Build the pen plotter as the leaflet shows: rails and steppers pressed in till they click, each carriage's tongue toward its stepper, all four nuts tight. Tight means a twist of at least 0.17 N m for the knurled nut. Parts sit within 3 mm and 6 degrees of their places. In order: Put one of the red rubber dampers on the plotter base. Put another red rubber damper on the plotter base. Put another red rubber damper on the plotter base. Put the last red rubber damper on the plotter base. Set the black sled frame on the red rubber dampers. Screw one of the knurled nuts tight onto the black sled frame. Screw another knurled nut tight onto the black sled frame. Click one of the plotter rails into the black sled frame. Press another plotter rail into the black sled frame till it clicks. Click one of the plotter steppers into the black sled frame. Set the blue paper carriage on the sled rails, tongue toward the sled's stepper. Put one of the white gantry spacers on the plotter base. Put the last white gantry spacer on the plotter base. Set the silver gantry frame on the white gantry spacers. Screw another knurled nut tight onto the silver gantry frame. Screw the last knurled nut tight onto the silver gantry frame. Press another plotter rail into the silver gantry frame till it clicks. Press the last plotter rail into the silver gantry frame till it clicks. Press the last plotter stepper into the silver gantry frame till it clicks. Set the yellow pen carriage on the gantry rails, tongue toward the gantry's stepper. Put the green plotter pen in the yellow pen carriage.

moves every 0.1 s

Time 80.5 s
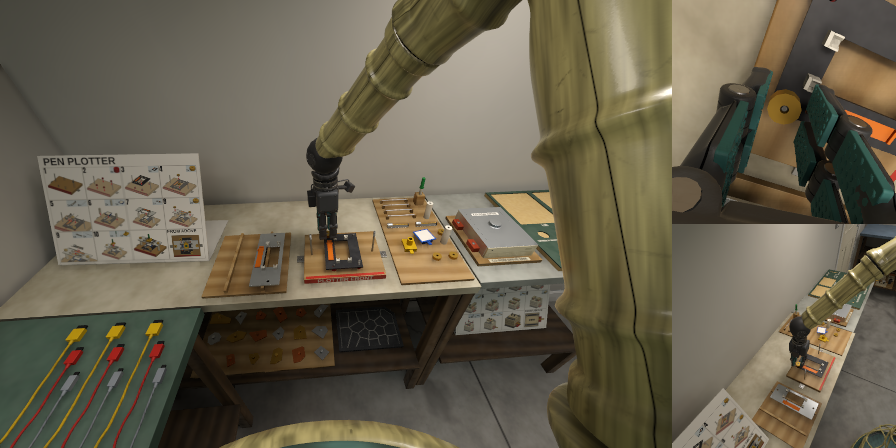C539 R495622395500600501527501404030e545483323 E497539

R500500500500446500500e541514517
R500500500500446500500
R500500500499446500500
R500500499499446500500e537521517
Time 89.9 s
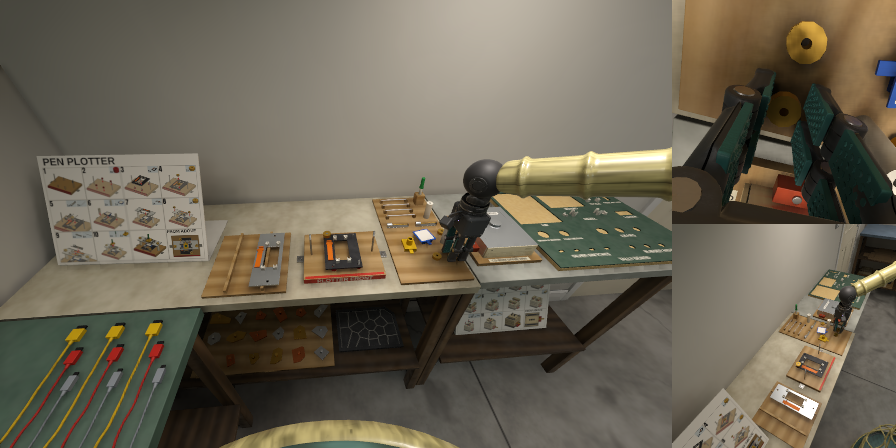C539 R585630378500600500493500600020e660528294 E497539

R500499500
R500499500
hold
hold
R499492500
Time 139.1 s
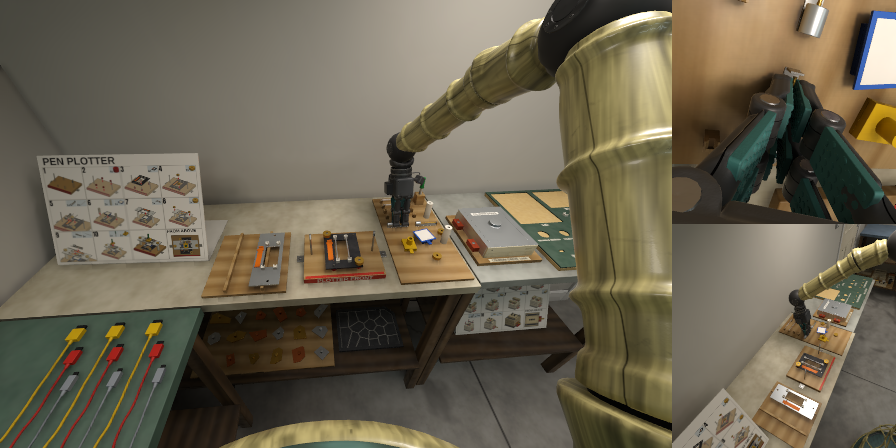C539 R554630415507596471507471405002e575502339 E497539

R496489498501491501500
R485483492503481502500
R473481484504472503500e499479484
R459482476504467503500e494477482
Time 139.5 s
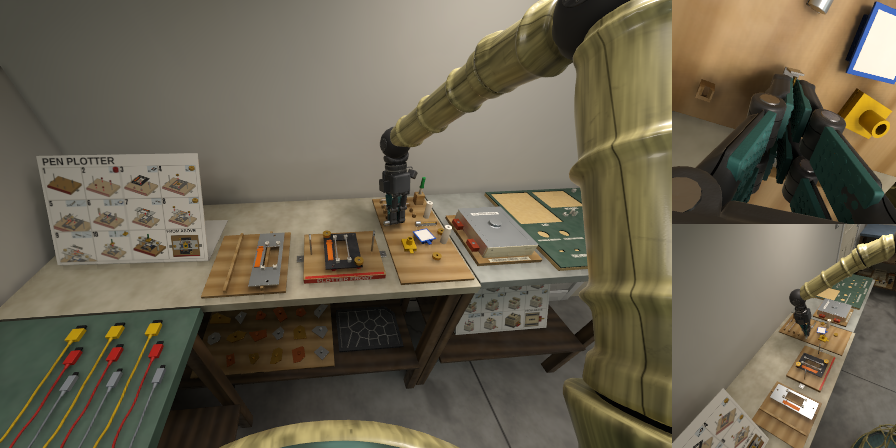C539 R548624411511597477533475409002e574496334 E497539

R450485471503466502500e487478483
R448489471502469501500e482481486
R452492473501473501500e481485488
R458495475501474500500e483489491
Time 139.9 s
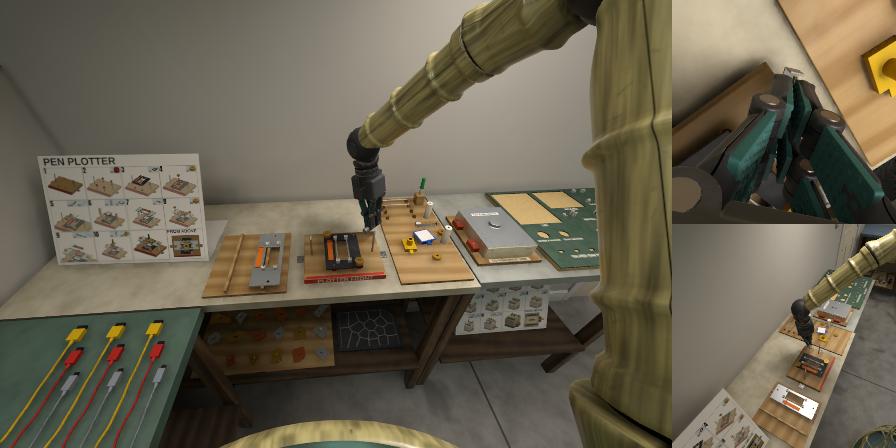C539 R527619399518598488571479433002e567488328 E497539

R460496477500473499500
R457496476500472499500
R453496474500472498500e475492492
R456498474500472497500e475494494
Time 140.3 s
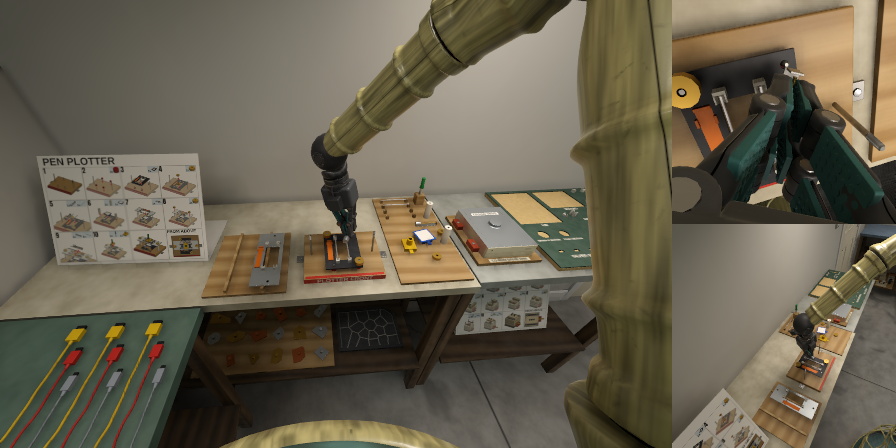C539 R508618389524597498592477468002e557484324 E497539

R463501478499472496500e477497497
R475505486499475496500e483501500
R486509492498480497500
R494511497499489498500
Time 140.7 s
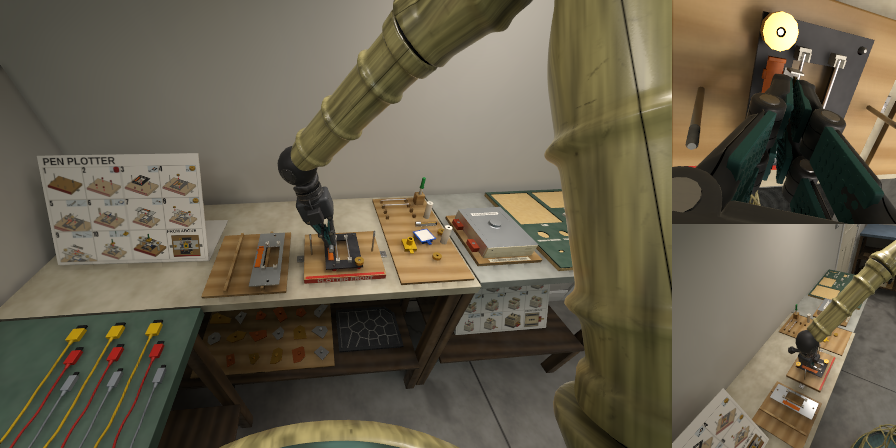C539 R496620382529596506596471504002e550483324 E497539

R498512499
R499508499
hold
hold
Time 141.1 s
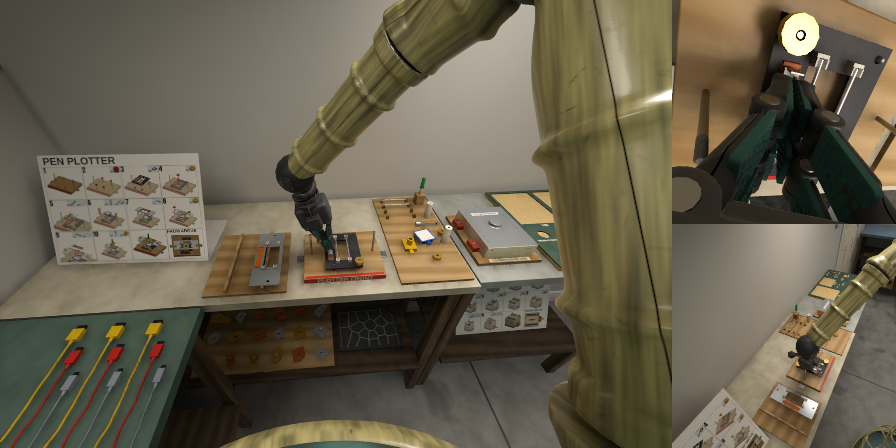C539 R496623382529595507595470507002e547485325 E497539

hold
hold
R500501500
R501501499
R501503499
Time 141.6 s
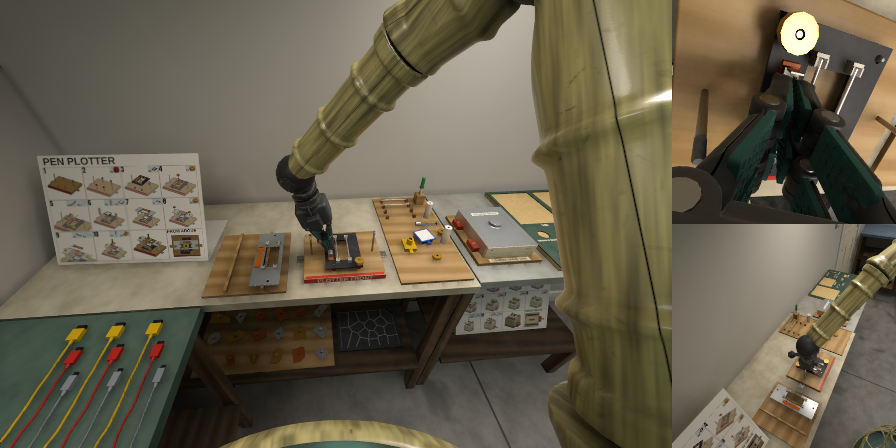C539 R496623382529595507595470507002e547485325 E497539

R500504500
R500504500
R500504500
R500504500
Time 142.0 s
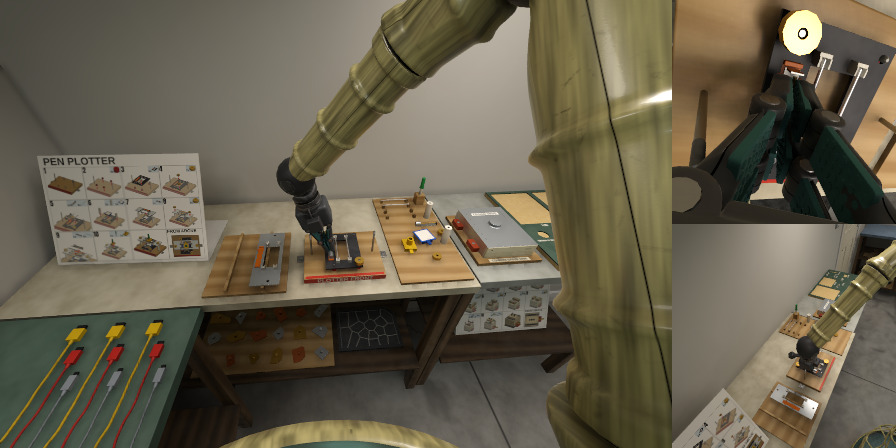C539 R496625382529595507595470507002e547485325 E497539

hold
R500502500
hold
hold
R500500500
R500499500
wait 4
R500500500
hold
hold
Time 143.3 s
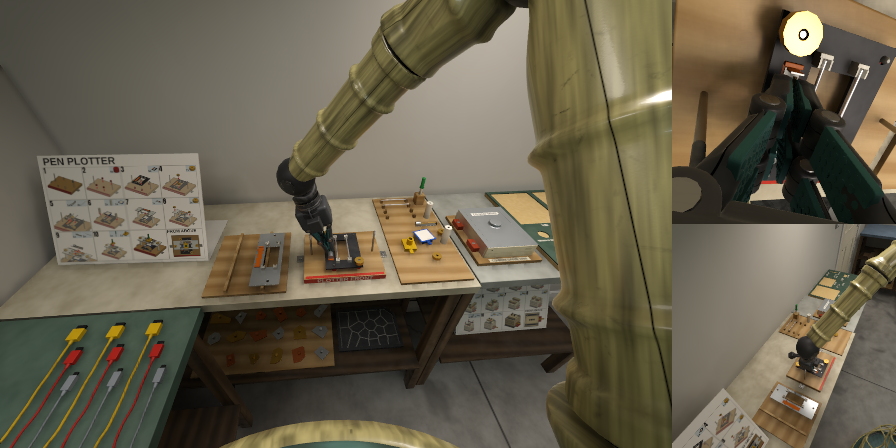C539 R496625382529595507595470507002e546485325 E497539

R500500500500499500514
R500500500500499500506
hold
hold
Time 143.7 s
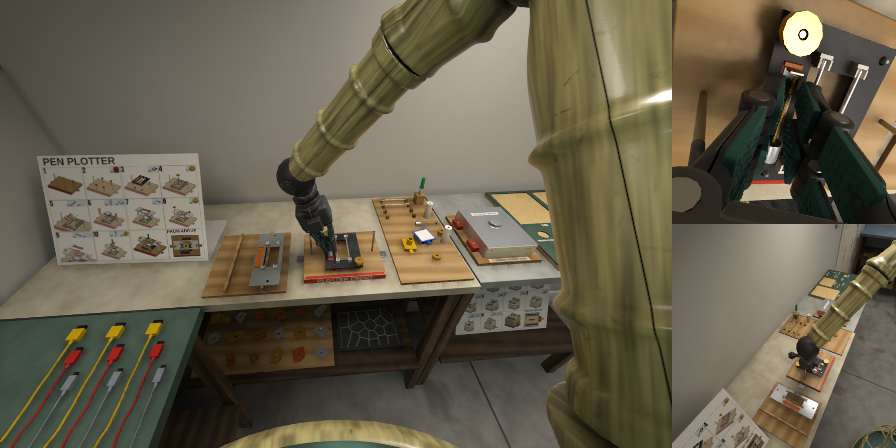C539 R496625382529595507595470507012e546485325 E497539

R500496500
R500488500
R500478500e511492492
R500468499e515489489
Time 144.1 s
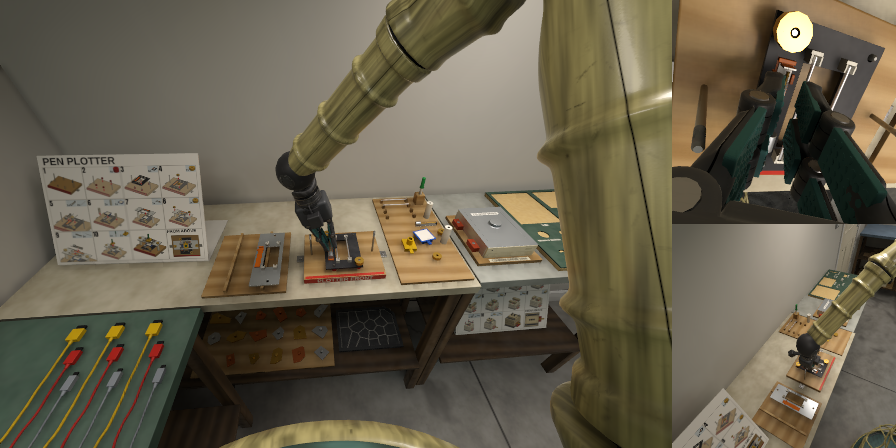C539 R496620382529595507595470507012e549483323 E497539

R500469499
R500477500
R500488500
hold
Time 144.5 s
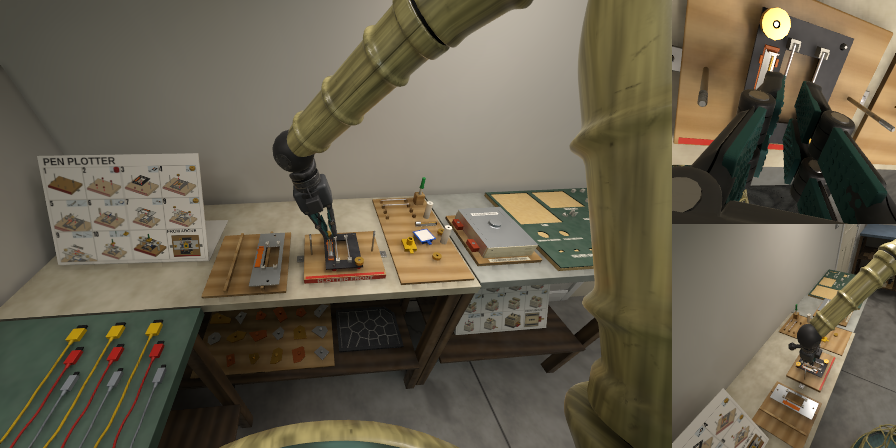C539 R496610382529595507595470507012e552479319 E497539

R500499500
hold
hold
R501497501498495501540
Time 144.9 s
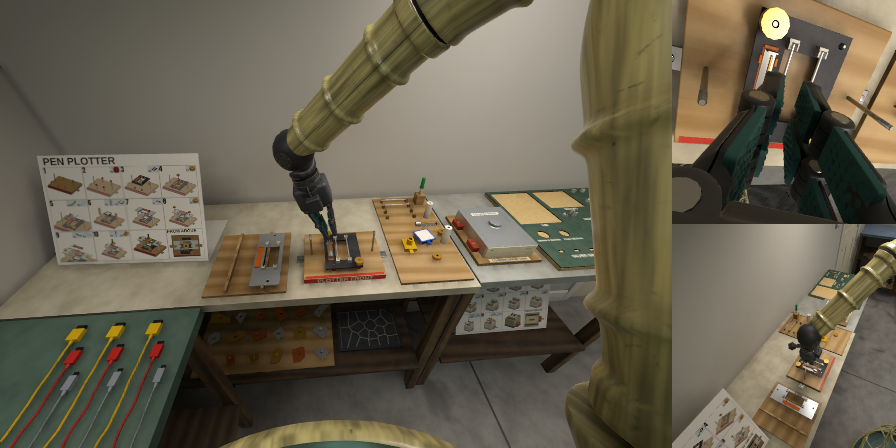C539 R496609382529595507595470507012e552479319 E497539

R505493502496488502540
R518490504493478502540e543507507
R533490507491470503531
R547492511490466504500
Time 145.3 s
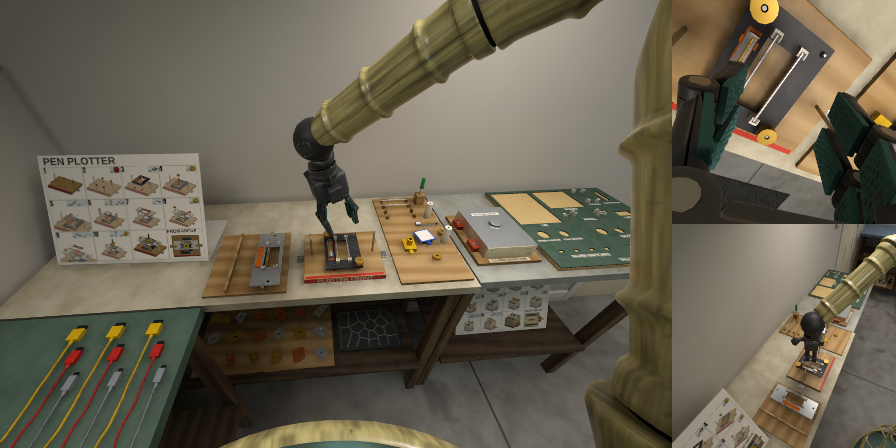C539 R506605384523597506586477545062e570482321 E497539

R555495513490465504500e579522502
R558497514492465504500e580527499
R560499514493466504500e575529494
R558501513494466504500e569530491
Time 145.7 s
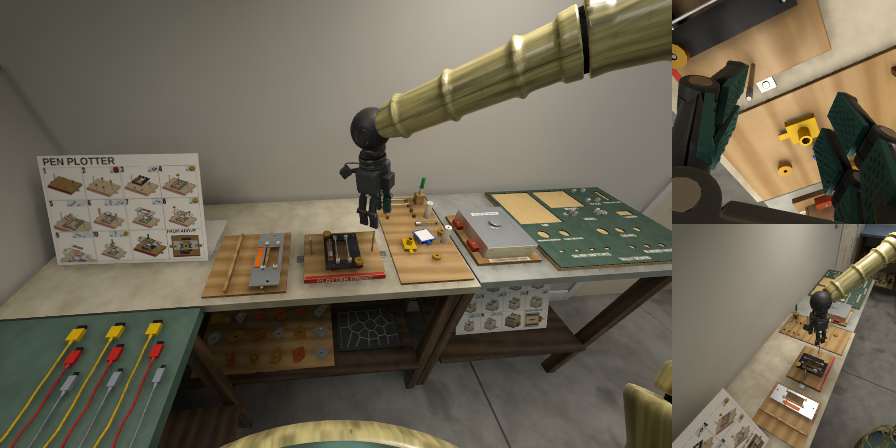C539 R528604389515599504558488581062e603493320 E497539

R557502513494465504500e565533489
R555506512495466504500e558535489
R552512512496466504500e552536489
R547519511497467504500e545537491
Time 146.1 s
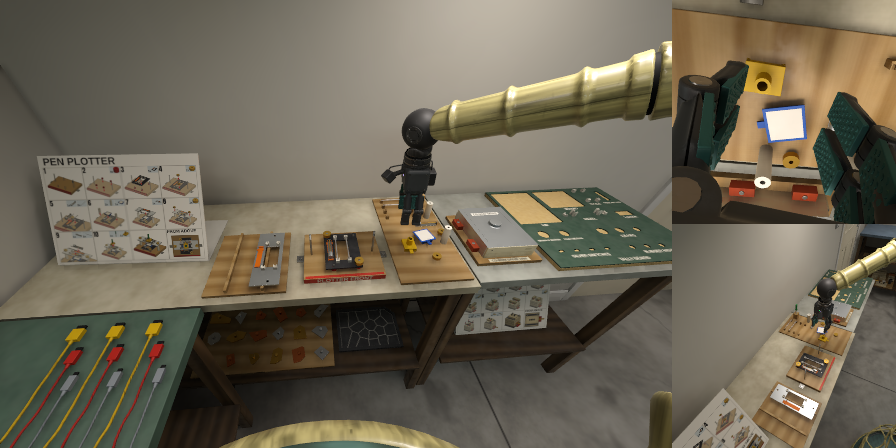C539 R555608395505600502504498600062e630508315 E497539

R540525509497469504500e536536494
R528530506498475503500e525530498
R516531504499483502500e515523502
R507524502500491501500
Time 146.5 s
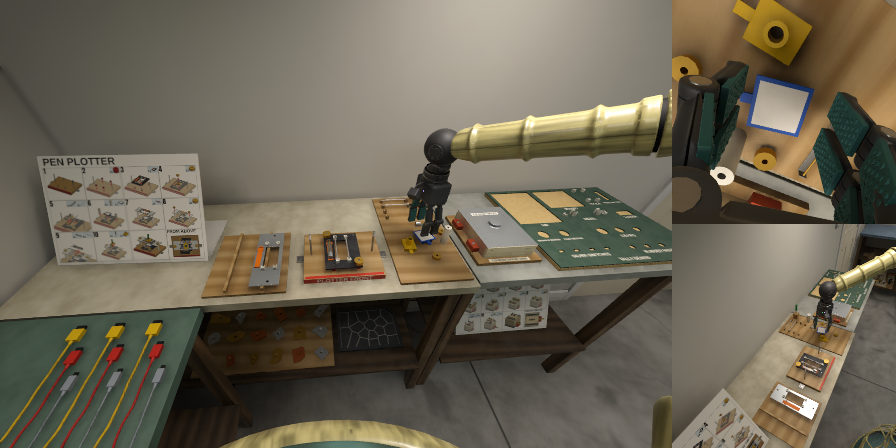C539 R566621397500600500472500596062e642522314 E497539

R502515500
R500507499
hold
hold
hold
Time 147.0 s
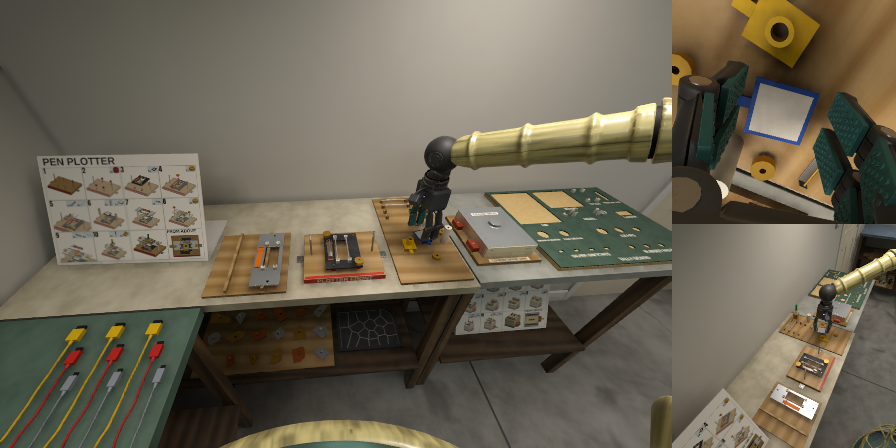C539 R567624397500600500471500596062e643524314 E497539

R499506500
R499512501
R499514501
R499511500
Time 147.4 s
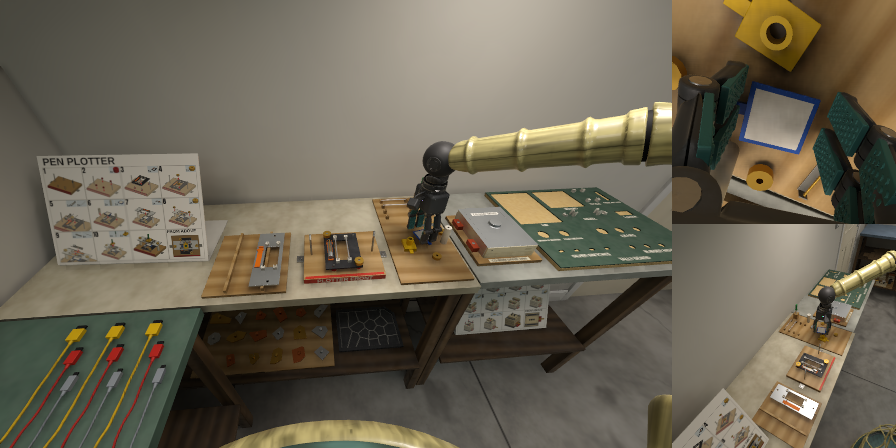C539 R566628398500600500471500596062e642525316 E497539

R500506499
hold
hold
hold
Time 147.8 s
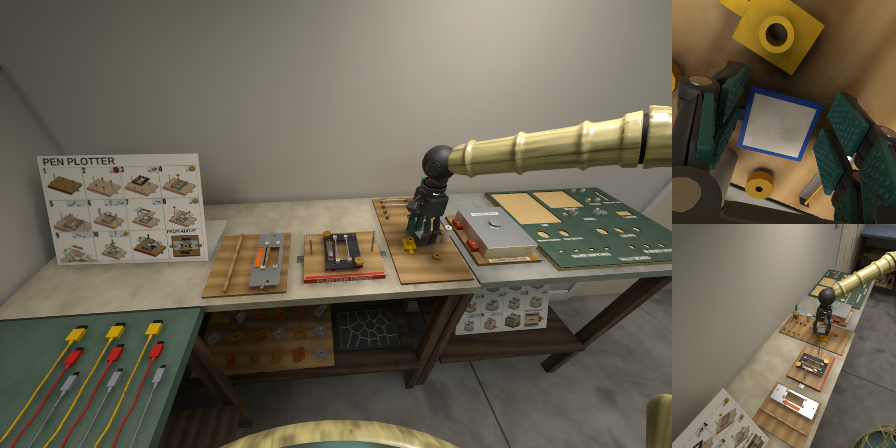C539 R567629398500600500471500596062e642525316 E497539

R499500500500499500460
R499500500500499500460
R499499499500500500460
R500500499500500500490
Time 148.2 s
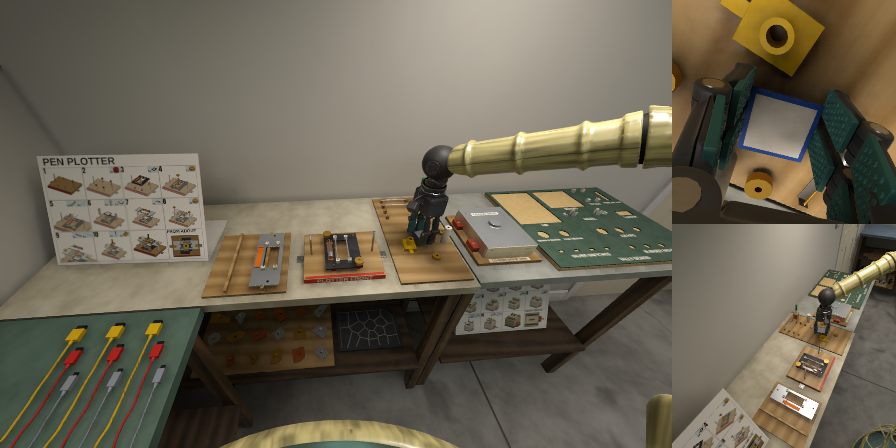C539 R566629398500600500470500595051e642525316 E497539

R500500500500500500490
R499500500500500500490
hold
hold
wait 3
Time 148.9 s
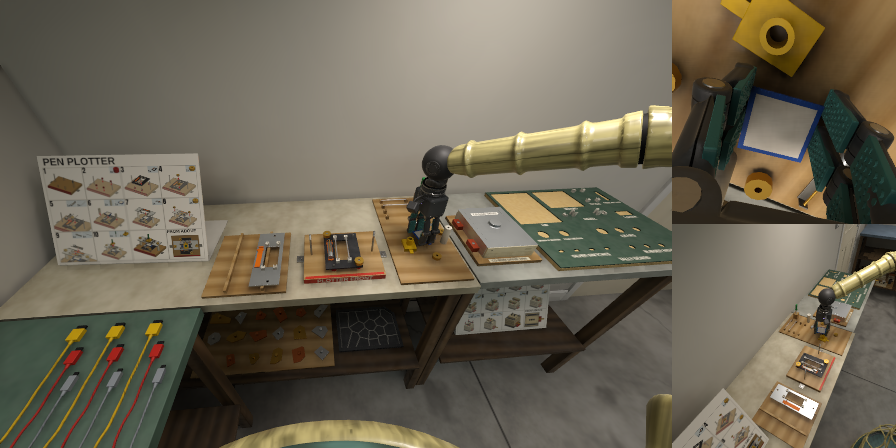C539 R566629398500600500470500595051e642525316 E497539

R500492500500503500500
R499483500500507500500e501495495
R494466499500514500500e498486492
R486453497500522500500e492475491
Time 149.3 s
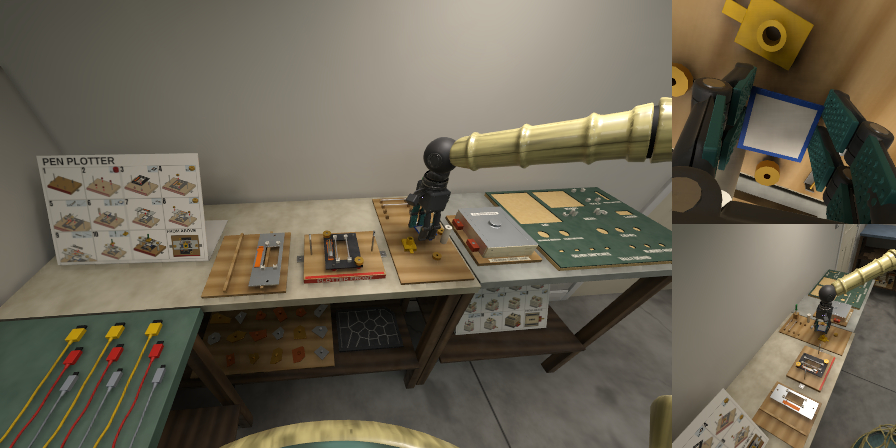C539 R565622397499600500481500598051e642522314 E497539

R472449494500533499500e480465495
R459455491500541499500e469461499
R448467489500544500500e459460504
R442480488500543500500e454463508
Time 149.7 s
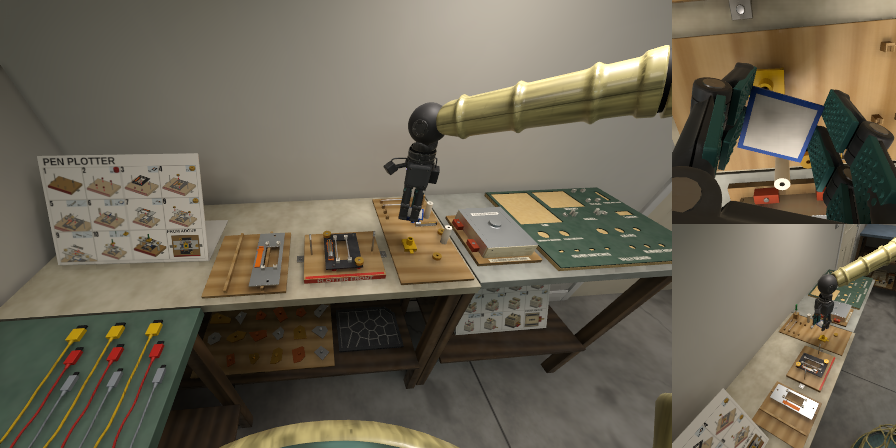C539 R553604395500600501530499596051e629506313 E497539

R448490489500539500500
R456498490500536501500
R454503489500535501500e456477508
R446508488500534501500e448479511
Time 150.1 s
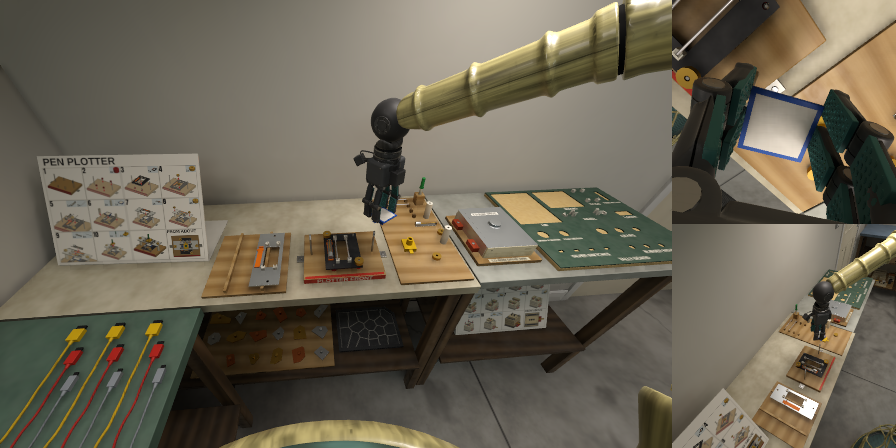C539 R528601390500600501581499558051e609493317 E497539

R445516489500533500500e444482512
R452524490500531500500
R466530492500525501500
R479533495500518501500
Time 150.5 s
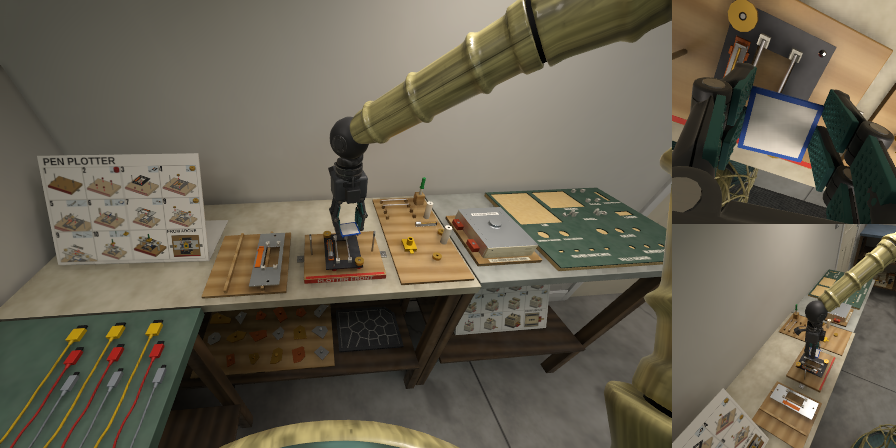C539 R508611385501600500599499517051e586487322 E497539

R489529497500511501500
R496519499
R500509499
Re504503502
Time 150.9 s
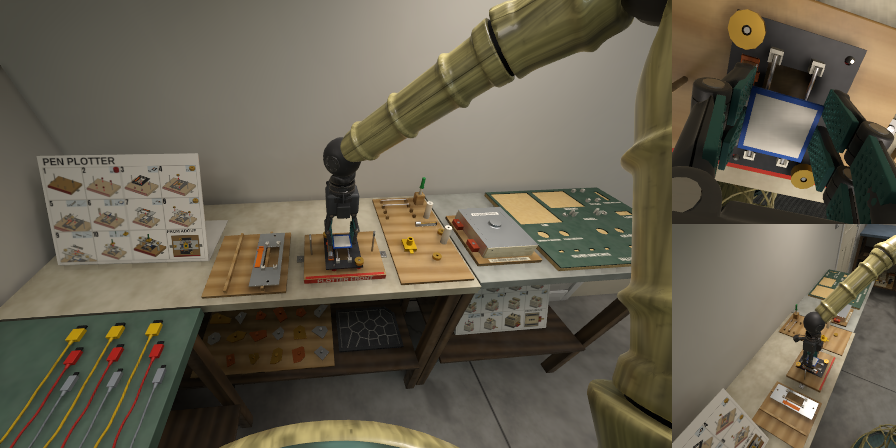C539 R505620385500600500600500507051e579488326 E497539

R500500500
hold
hold
R500501499
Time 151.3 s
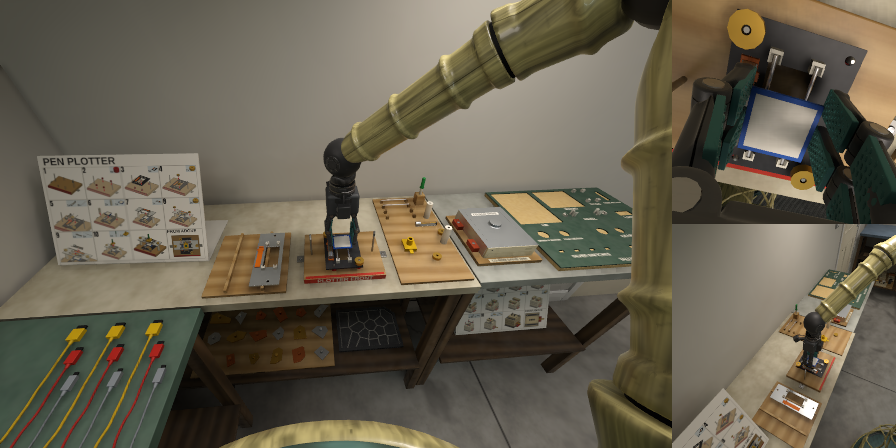C539 R505620385500600500600500507051e580489326 E497539

R500502499
R500505499
R500507500
hold
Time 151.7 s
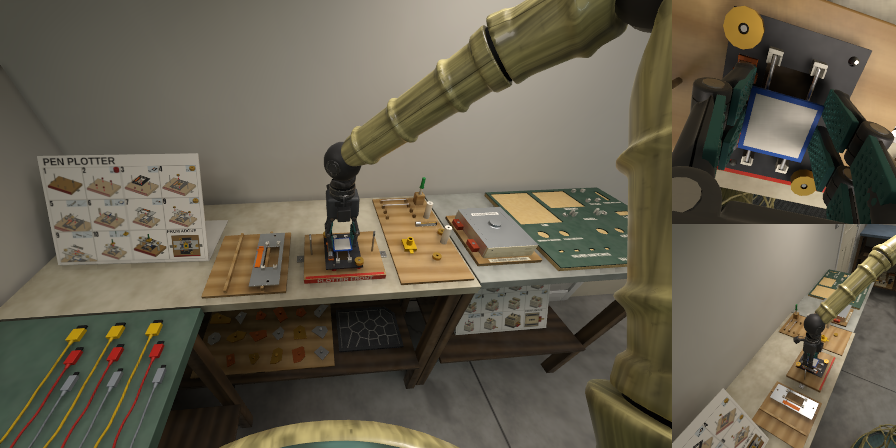C539 R505622384500600500600500507051e579490327 E497539

R500501500
hold
hold
R499500500500500500515
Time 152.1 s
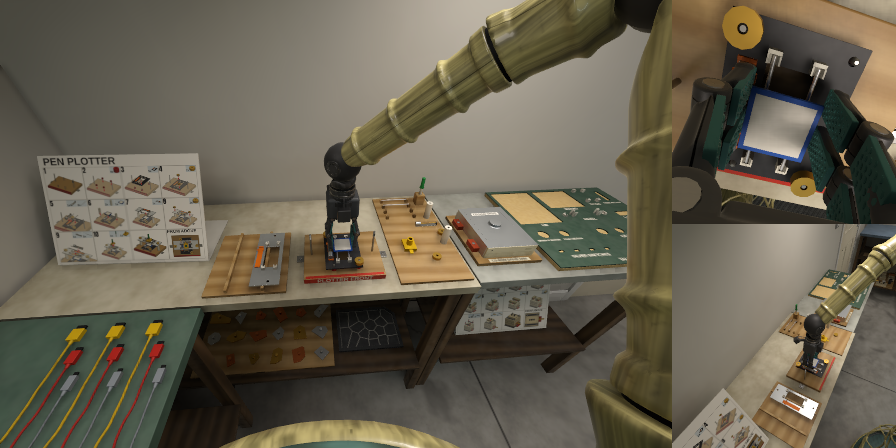C539 R505622384500600500600500507051e579490327 E497539

R499500500500500500507
hold
hold
R500499500
R500495500
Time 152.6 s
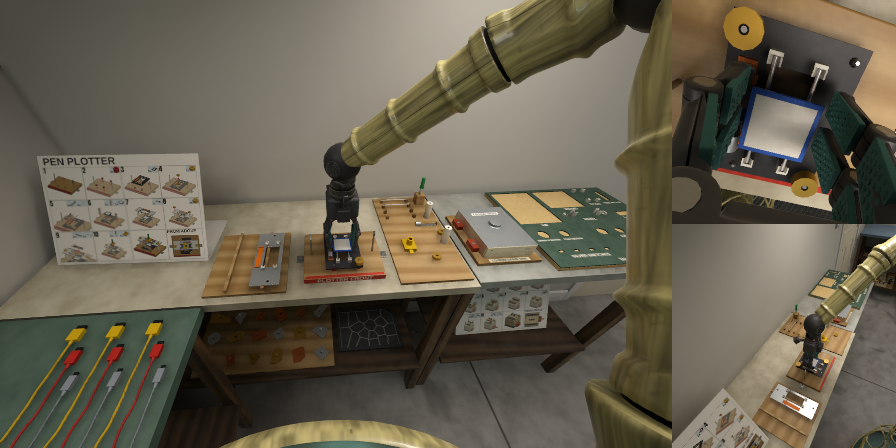C539 R505622384500600500600500507058e579490327 E497539

R500491500
R500493499
hold
R500500500
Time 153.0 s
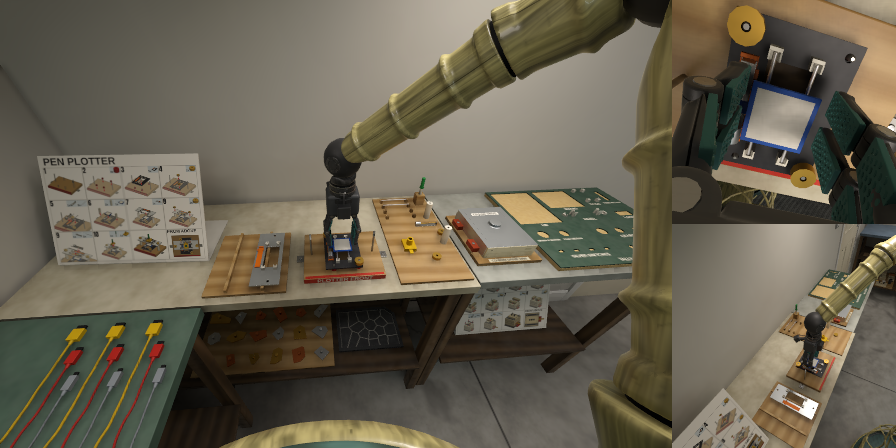C539 R505620384500600500600500507058e580489326 E497539

hold
R500499500500500500472
R500492500
R502482500
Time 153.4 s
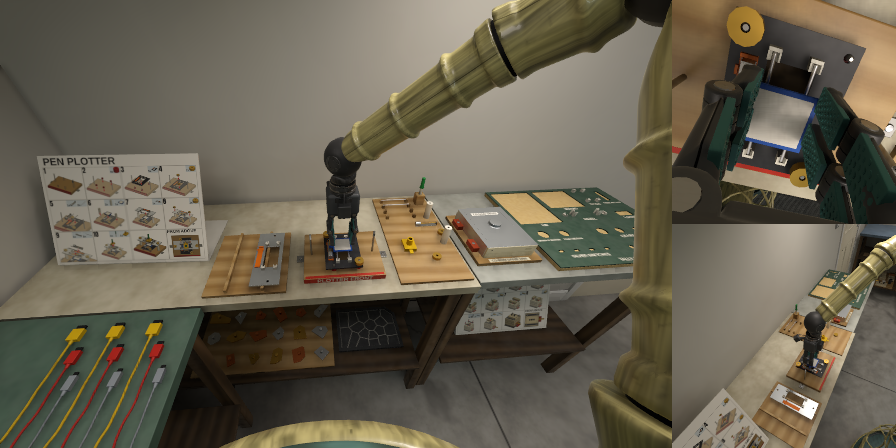C539 R505619384500600500600500507031e580488325 E497539

R517473502e523493485
R535468504e538494480
R553475507e547497478
R564484509e550502478
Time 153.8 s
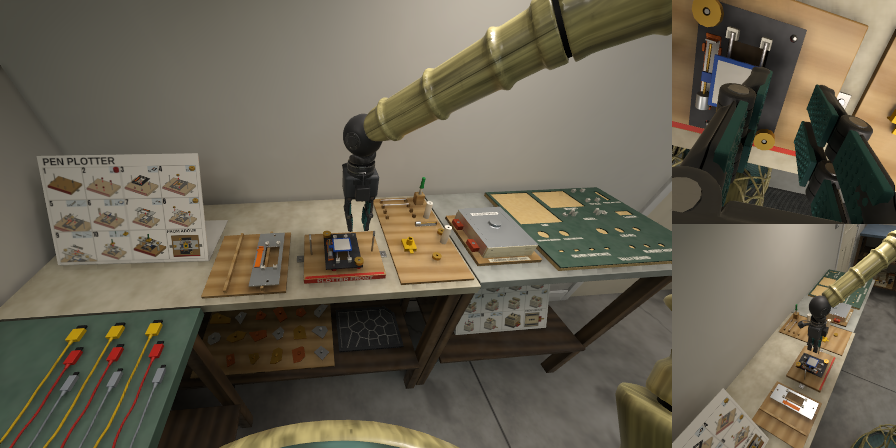C539 R519607386500600501600500507030e594486317 E497539

R568493509e551507479
R569497509e548510480
R570500510e546511480
R568501510e542512481
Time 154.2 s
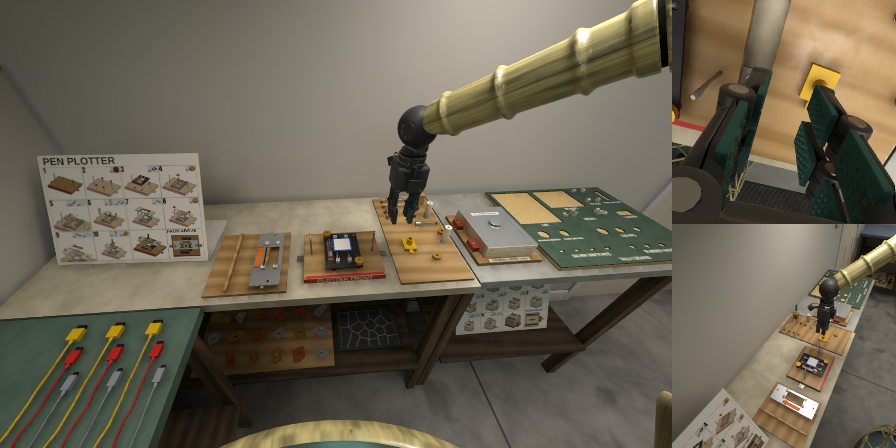C539 R549604390499600500600501508030e616490308 E497539

R566503509e538514482
R562505508e534514484
R554508507e528514487
R545512506e522513491
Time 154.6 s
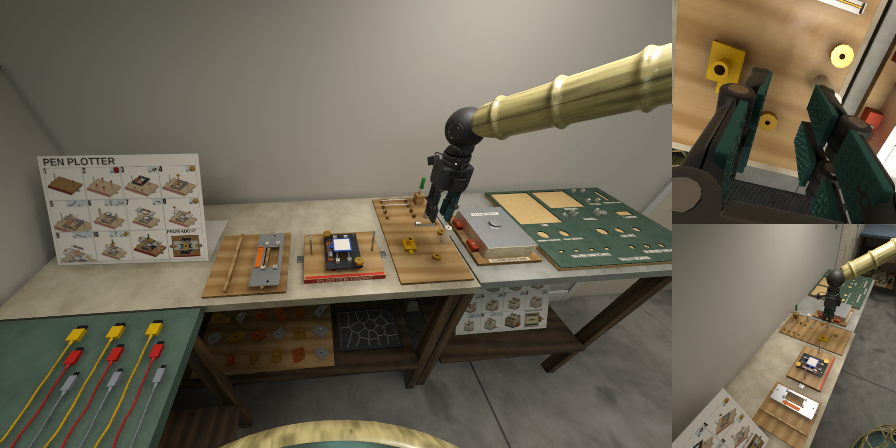C539 R575607393499600500600501507030e632497301 E497539

R530514504
R515512503
R505507501
hold
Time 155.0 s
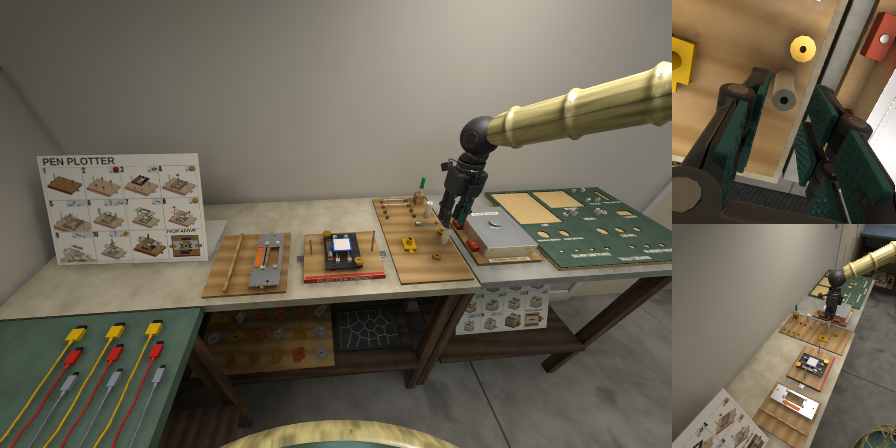C539 R584612394500600500600500507030e636500300 E497539

hold
hold
R499507500
R499515500
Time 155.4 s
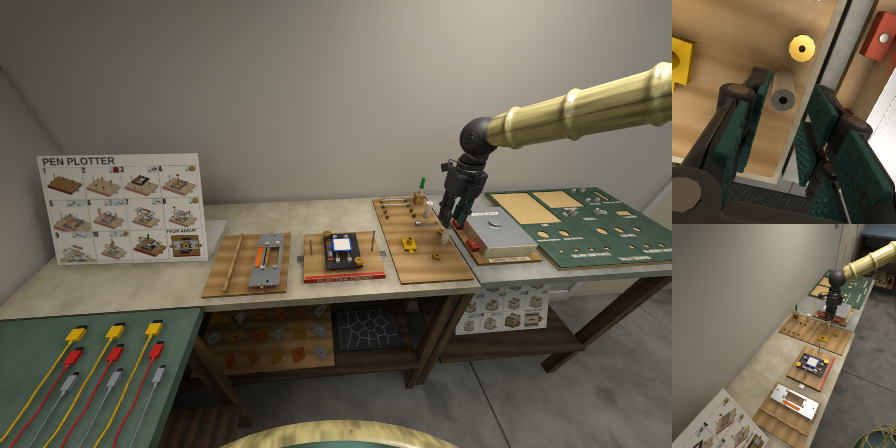C539 R584613394500600500600500507030e635500301 E497539

R500522500
R500525500e502509509
R500522499
R499514499
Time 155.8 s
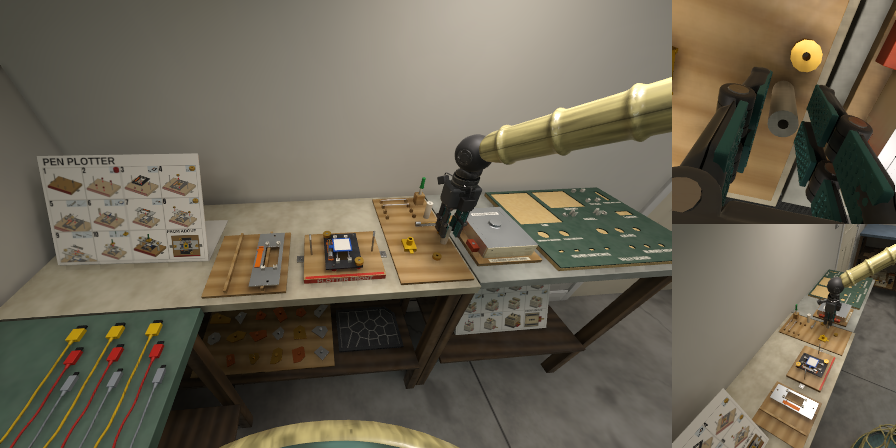C539 R584623394500600500600500507030e635503305 E497539

R499506499
hold
hold
R500500500500501500470
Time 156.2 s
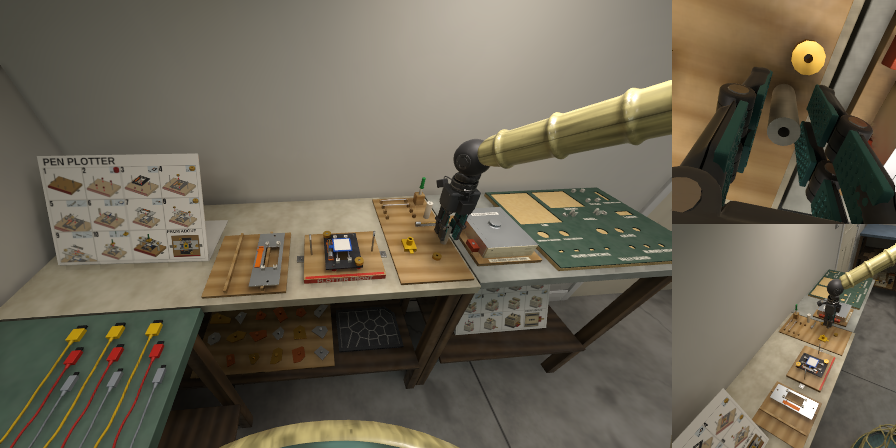C539 R584624394500600500600500507030e635504305 E497539

hold
R499499500
hold
hold
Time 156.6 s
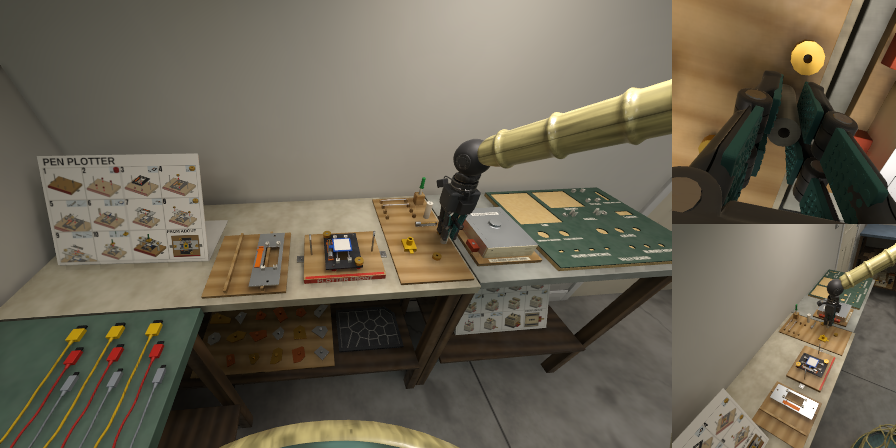C539 R584624394500600500600500507015e635503305 E497539

hold
R499491500
R497480499
R490464498e499488487
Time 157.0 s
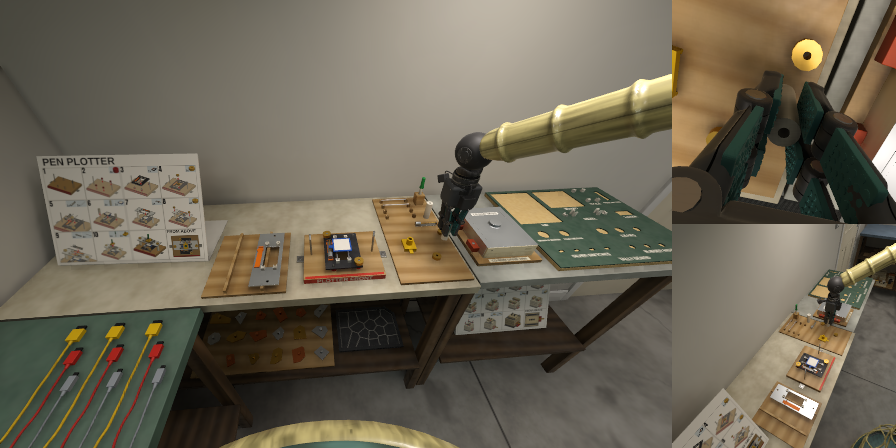C539 R583619394500600500600500506015e634502304 E497539

R480453497e494483486
R463453495e483478492
R447462492e474476500
R437475490e467478508
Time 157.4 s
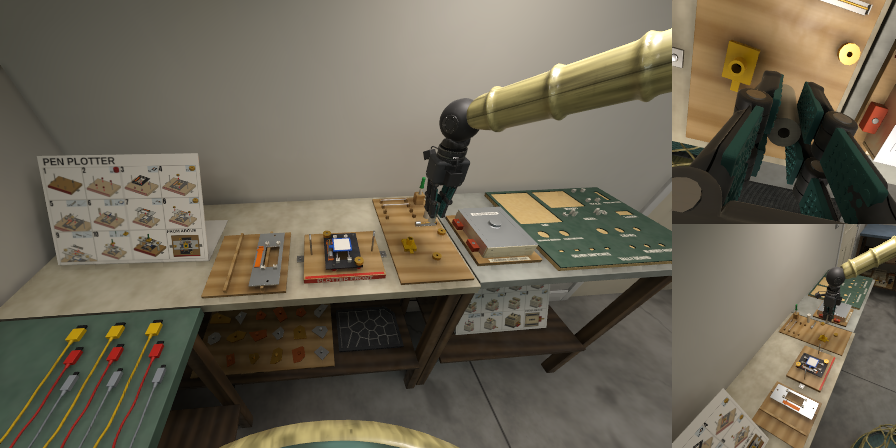C539 R569602392500600500600500506015e628493301 E497539

R434486490e463481513
R433494490500499501500e460484516
R431498490e458487517
R431500489500500501500e456489518
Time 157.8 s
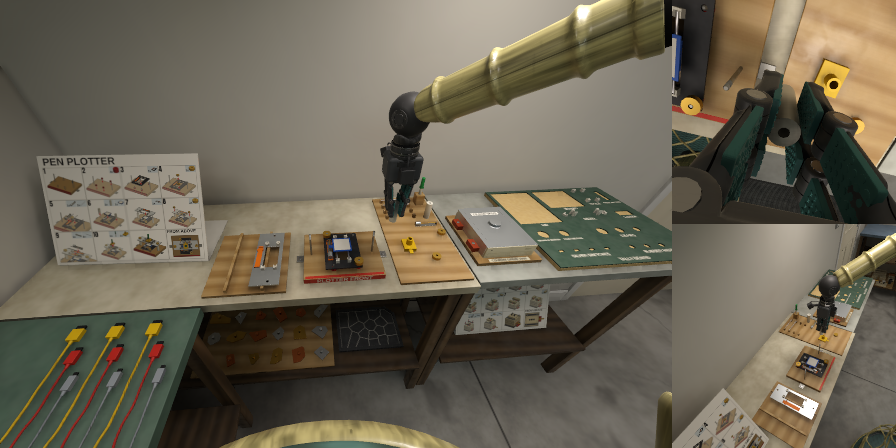C539 R536598387501600500600499507015e610485307 E497539

R432501490e455491517
R432500490e454492517
R433500490e454494516
R435502490e454496514
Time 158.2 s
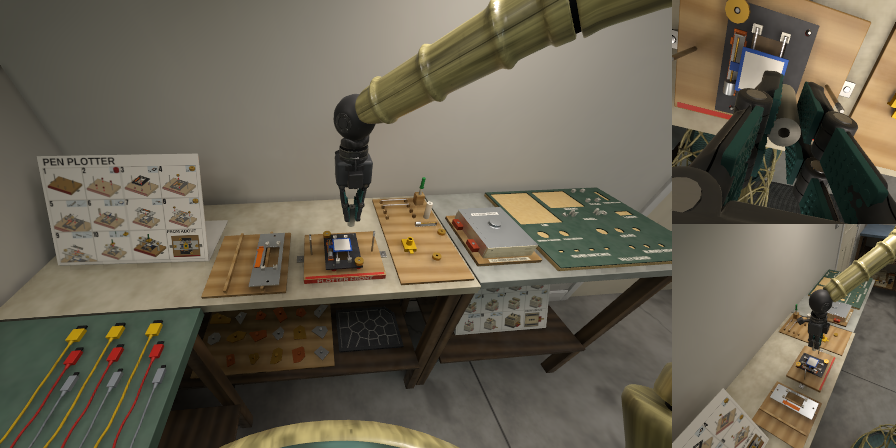C539 R508598383501600500600499507015e589481314 E497539

R439503491e455498513
R447504492e461500511
R457505493e468502509
R470507496e478503507
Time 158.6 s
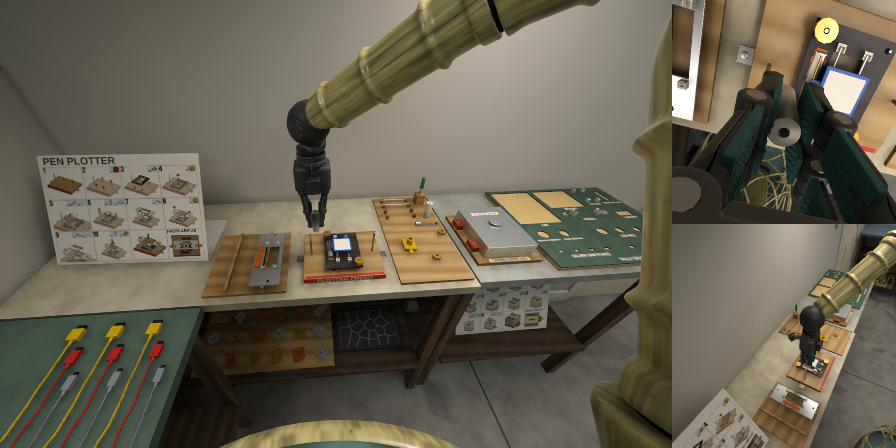C539 R486600380501600500600499507015e571480319 E497539

R483507498
R493505499
hold
hold
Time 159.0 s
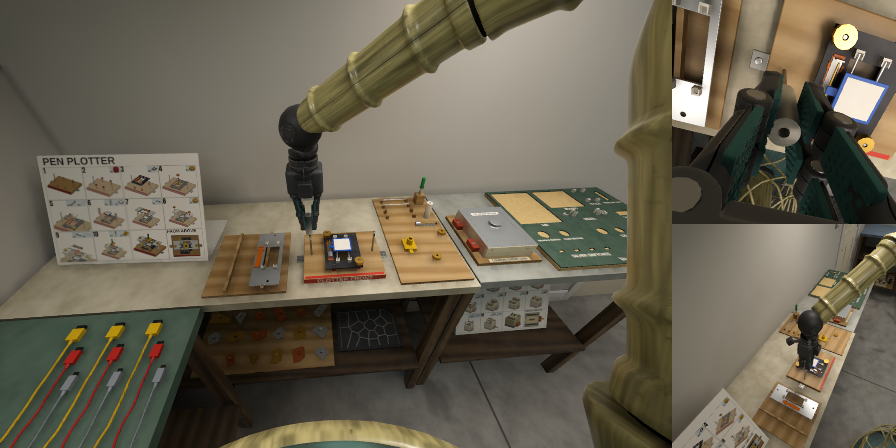C539 R483601380500600500600500507015e567481320 E497539

R500501500
R500502499
R500504499
R500505500
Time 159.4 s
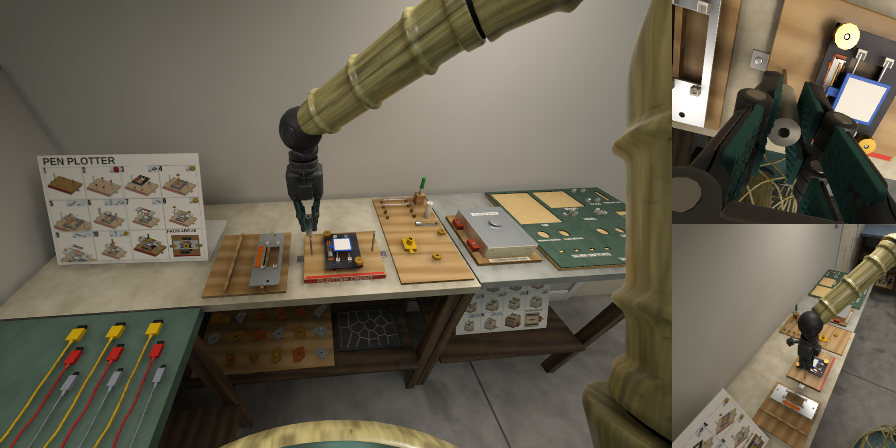C539 R484603379500600500600500507015e567481321 E497539

R500505500
R500504500
R500503500
hold
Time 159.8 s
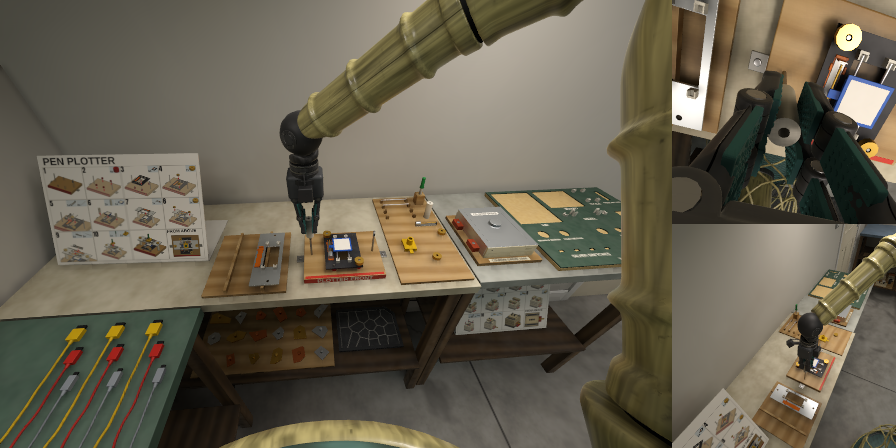C539 R484604380500600500600500507015e567482321 E497539

hold
hold
R500506500
R500515500
R500524500
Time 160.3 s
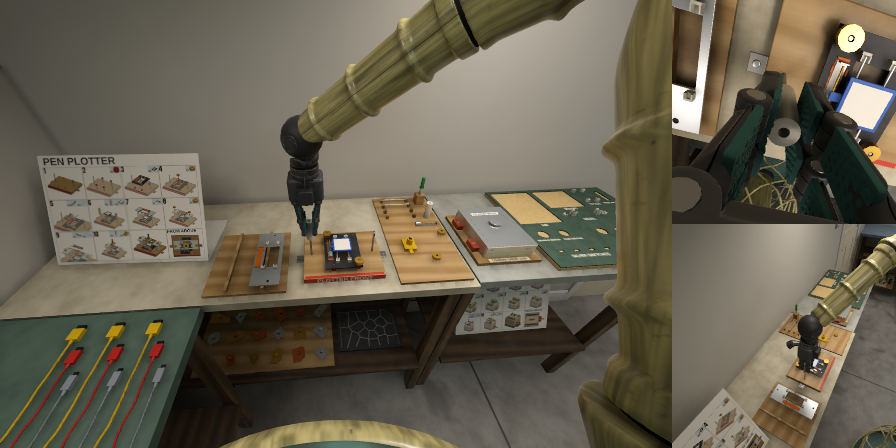C539 R484607380500600500600500507015e566483323 E497539

R499528500e493510512
R499527499e493511512
R500524500e493509510
R500517500
